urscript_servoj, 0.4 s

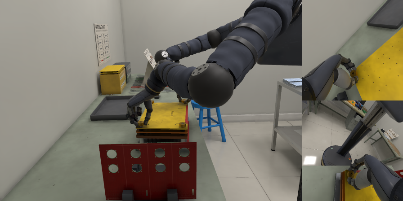R joints 69 12 -90 70 105 -95 -115, 441 -27 111, 1 0 -100, -99 11 -1, 17, tips 13 30 124, 24 62 126, 7 62 124, -10 40 59, -21 40 54. L joints 25 58 -48 118 23 -73 67, 483 286 111, -1 0 -100, -97 -24 1, 16, tips 17 -31 124, 23 -62 125, 5 -61 124, -10 -40 59, -21 -40 53. Torso joints 766. Base. Camera 17 994 448, 49 -82 -29, -87 -49 -5
servoj([1.2107, 0.2152, -1.5721, 1.2287, 1.8379, -1.6580, -2.0150]) # right
rq_move(210) # right
set_thumb([0.013, 0.030, 0.124]) # right
set_index([0.024, 0.062, 0.126]) # right
set_middle([0.007, 0.062, 0.124]) # right
set_ring([-0.010, 0.040, 0.059]) # right
set_little([-0.021, 0.040, 0.054]) # right
servoj([0.4432, 1.0098, -0.8313, 2.0661, 0.4045, -1.2799, 1.1733]) # left
rq_move(213) # left
set_thumb([0.017, -0.031, 0.124]) # left
set_index([0.023, -0.062, 0.125]) # left
set_middle([0.005, -0.061, 0.124]) # left
set_ring([-0.010, -0.040, 0.059]) # left
set_little([-0.021, -0.040, 0.053]) # left
set_torso([0.766])
set_base([0.000, 0.000, 0.0000])

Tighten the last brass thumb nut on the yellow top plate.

servoj([1.1416, 0.4405, -1.4955, 1.4647, 1.8362, -1.2713, -1.4237]) # right
rq_move(250) # right
set_thumb([0.017, 0.043, 0.120]) # right
set_index([0.022, 0.054, 0.124]) # right
set_middle([0.006, 0.058, 0.123]) # right
set_ring([-0.010, 0.041, 0.057]) # right
set_little([-0.021, 0.041, 0.052]) # right
servoj([0.5786, 1.1925, -0.9763, 1.9378, 0.9694, -0.7383, 0.2900]) # left
rq_move(252) # left
set_thumb([0.016, -0.052, 0.116]) # left
set_index([0.022, -0.053, 0.122]) # left
set_middle([0.005, -0.052, 0.120]) # left
set_ring([-0.010, -0.041, 0.058]) # left
set_little([-0.021, -0.041, 0.052]) # left
set_base([0.000, 0.000, 0.0002])
